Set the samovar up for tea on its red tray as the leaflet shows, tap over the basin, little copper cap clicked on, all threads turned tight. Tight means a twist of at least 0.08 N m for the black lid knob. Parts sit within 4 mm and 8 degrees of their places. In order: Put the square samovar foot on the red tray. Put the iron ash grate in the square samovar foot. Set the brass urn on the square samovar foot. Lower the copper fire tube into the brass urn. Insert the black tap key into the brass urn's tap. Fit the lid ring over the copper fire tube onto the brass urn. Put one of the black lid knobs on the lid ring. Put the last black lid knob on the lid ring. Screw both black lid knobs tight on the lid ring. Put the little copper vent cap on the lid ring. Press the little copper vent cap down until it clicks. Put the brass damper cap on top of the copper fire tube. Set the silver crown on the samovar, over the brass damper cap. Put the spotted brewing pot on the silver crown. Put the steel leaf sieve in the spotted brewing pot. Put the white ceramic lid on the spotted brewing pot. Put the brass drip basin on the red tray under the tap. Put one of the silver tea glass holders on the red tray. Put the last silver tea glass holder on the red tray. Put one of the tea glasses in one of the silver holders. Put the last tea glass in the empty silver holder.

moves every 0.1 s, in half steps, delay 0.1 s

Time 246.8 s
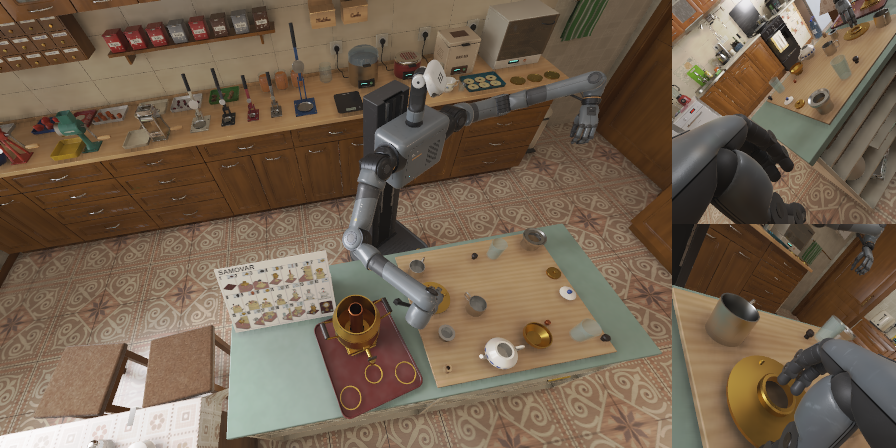C553 R571800370512598514565482574064t516506624i527587625m506587625r487540567e504751416 L749738528500600493521507597033t517478623i526428624m506428624r485428621e678722574

R500524500
R500522500
R498514501
hold
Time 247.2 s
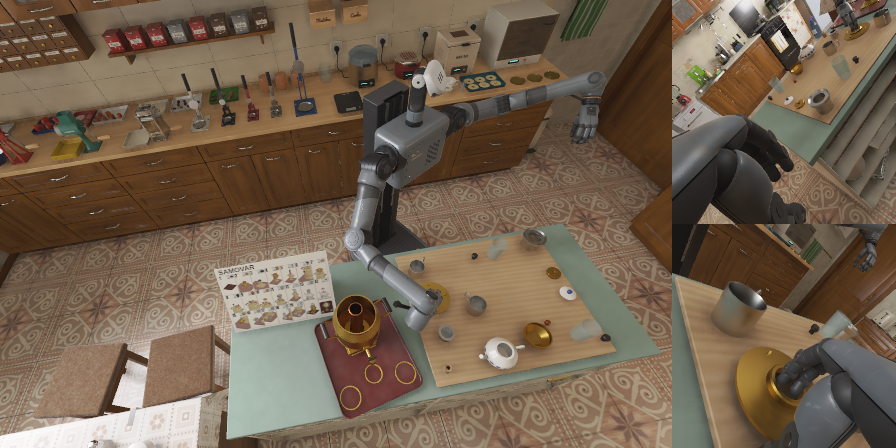C553 R571804370512598514565482574064t516506624i527587625m506587625r487540567e505753417 L749738528500600493521507597033t517478623i526428624m506428624r485428621e678722574

hold
Rt501500500
R500502500503500500500t501504500i500497500m500497500
Rt501506500i499494500m500495500
R500504500m500495500
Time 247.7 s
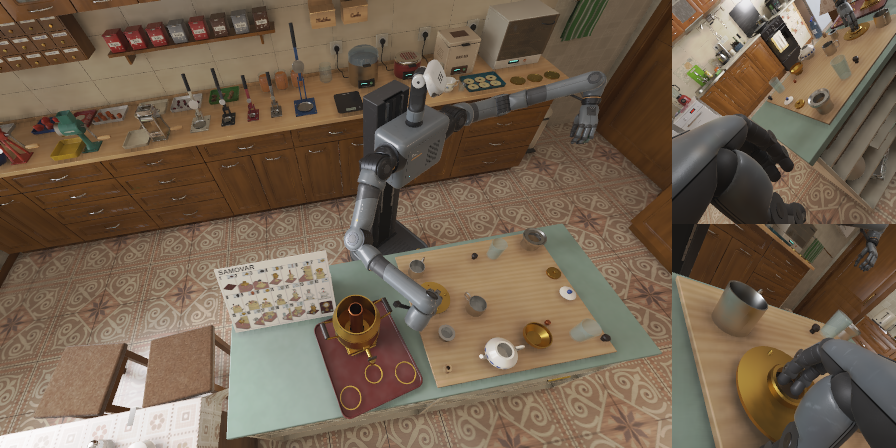C553 R571804370512598514565482574063t516507623i527586625m506586625r487540567e505753417 L749738528500600493521507597033t517478623i526428624m506428624r485428621e678722574

Rt500505500i499495500m500495500
Rt500505500i500495500m500495500
Rt500505500i500495500m500495500
Rt500505500i500495500m500494500
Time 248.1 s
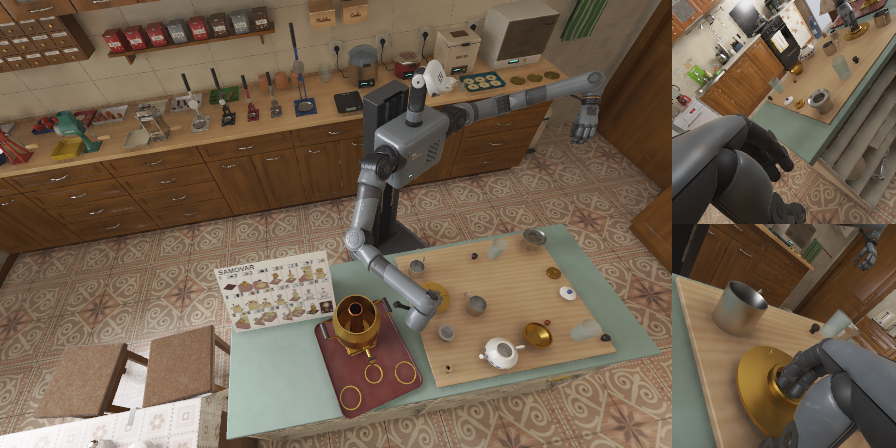C553 R571805370512598514565482574052t516511623i527580625m506580625r487540567e506753417 L749738528500600493521507597033t517478623i526428624m506428624r485428621e678722574

Rt500505500i500501500m500500499
Rt500502500i500499500m500499499
Rt501509500i500497500m500496499r500500498
Rt501514498i499492499m500492498r500500497
Rt501516498m500492498
Rt501517498i499491499m500491499r500500497
Rm500491499r500500497
hold
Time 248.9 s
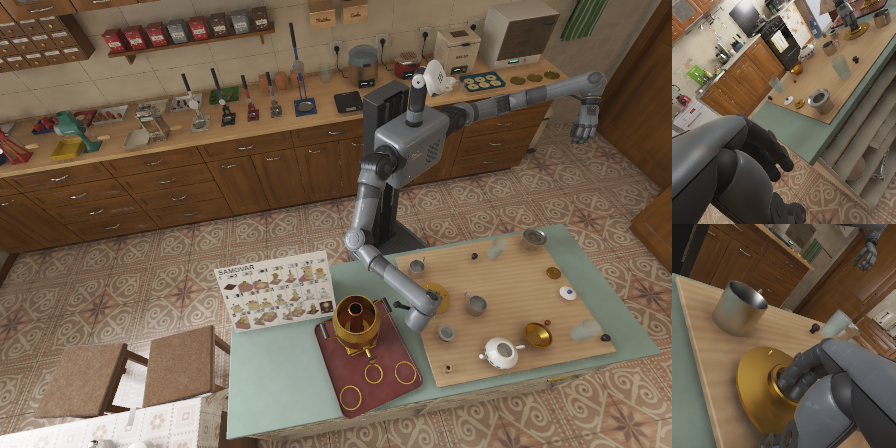C553 R571805370512598514565482574044t516515623i526576625m506576624r487540563e506753417 L749738528500600493521507597033t517478623i526428624m506428624r485428621e678722574

Rm500492498r500500497
hold
hold
Rr500501498
hold
hold
Rr500501499
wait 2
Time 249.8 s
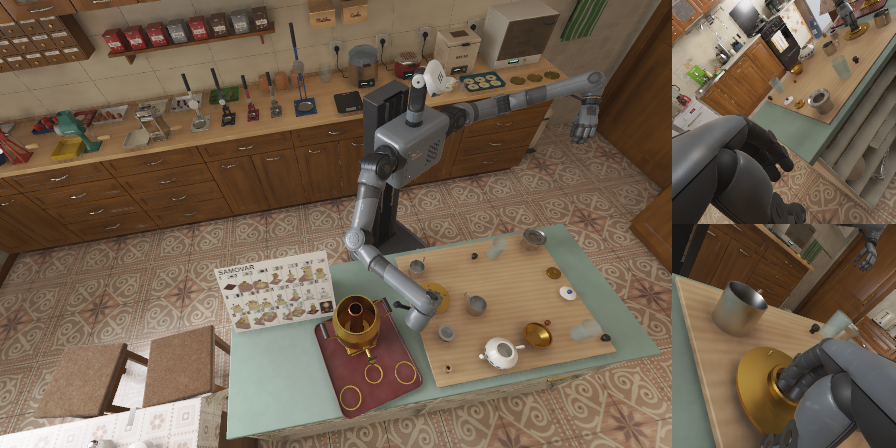C553 R571805370512598514565482574044t516515624i526576625m506575625r487542557e506753417 L749738528500600493521507597033t517478623i526428624m506428624r485428621e678722574

Rr500501499
R500500500
R500492500
R500470500
R500440500
R500404500
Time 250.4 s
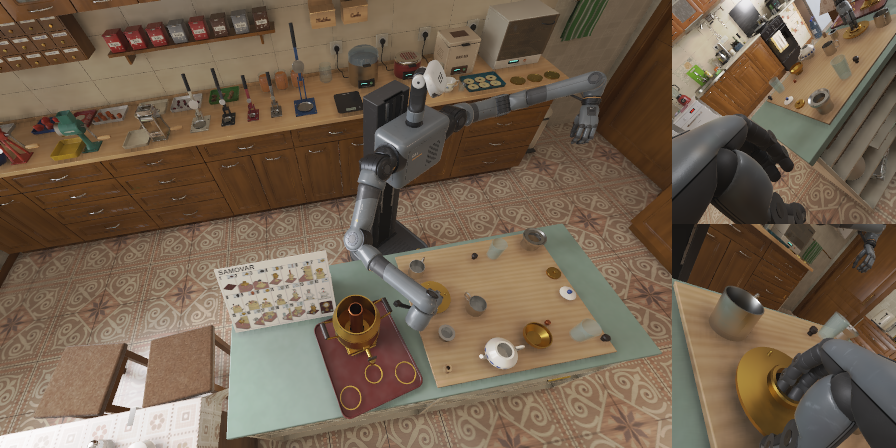C553 R571801370512598514565482574044t516515624i526575625m506575625r486543557e505752416 L749738528500600493521507597033t517478623i526428624m506428624r485428621e678722574

R504380499
R515370493499504498500e484448474
R530372489502508499500e495440468
R552382482502514499500e522452467
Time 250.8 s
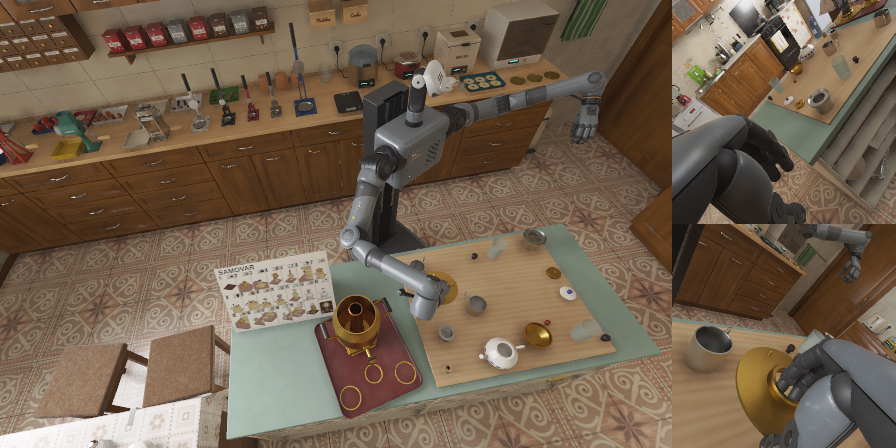C553 R573775369512598513566482573044t516515624i526575625m506575625r486543557e501745413 L749738528500600493521507597033t517478623i526428624m506428624r485428621e678722574

R574396474502520499500
R590410469502526499500
R601420466502528499500
R603426466500528500500
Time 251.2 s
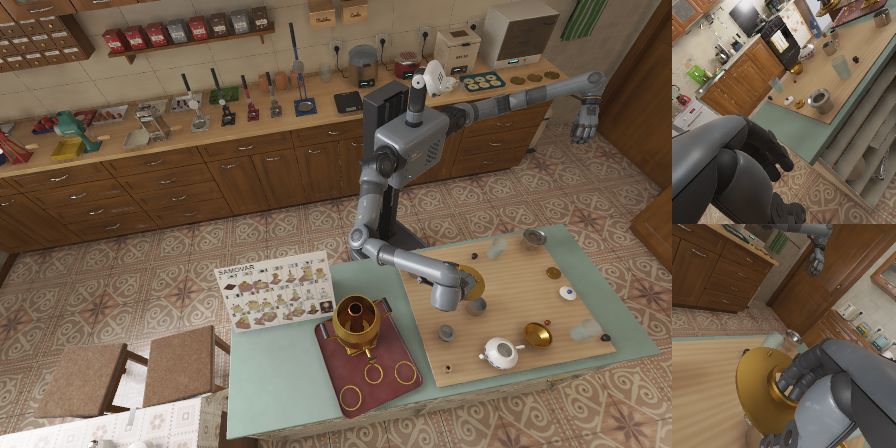C553 R590754364514598512577482561044t516515624i526575625m506575625r486543557e510736406 L749738528500600493521507597033t517478623i526428624m506428624r485428621e678722574

R605426468499528498500
R607426471499530498500
R608428475499530498500
R607430476499528498500
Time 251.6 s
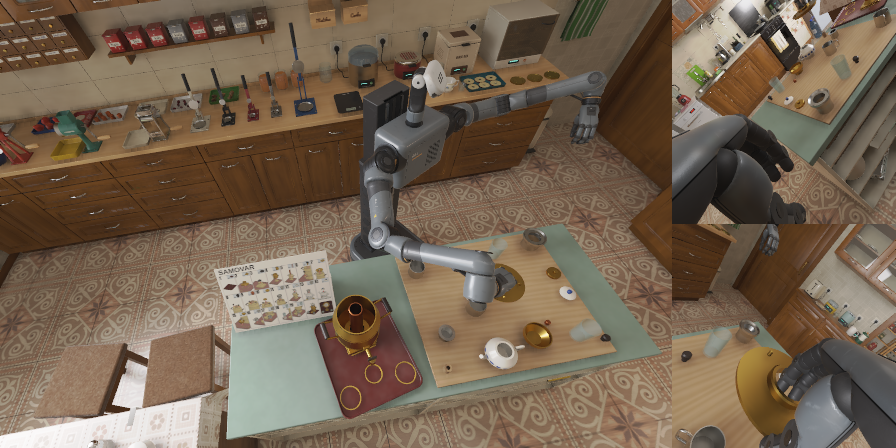C553 R613738357516598509588482543044t516515624i526575625m506575625r486543557e528727401 L749738528500600493521507597033t517478623i526428624m506428624r485428621e678722574

R599434477498526497500
R579448483498520497500
R552466489499514498500
R525482493499508498500
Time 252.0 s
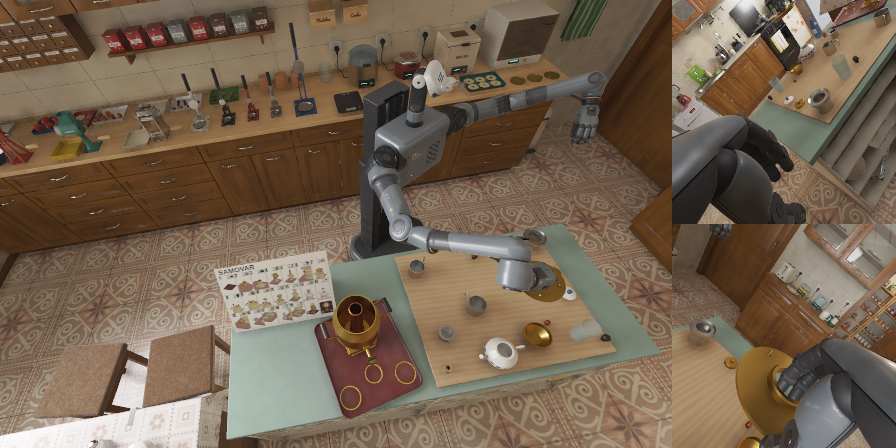C553 R632725353517598506594482528044t516515624i526575625m506575625r486543557e545716400 L750739528500600493521507597033t517478623i526428624m506428624r485428621e678722574

R507494497 L497498500
Rt503517497
hold
hold
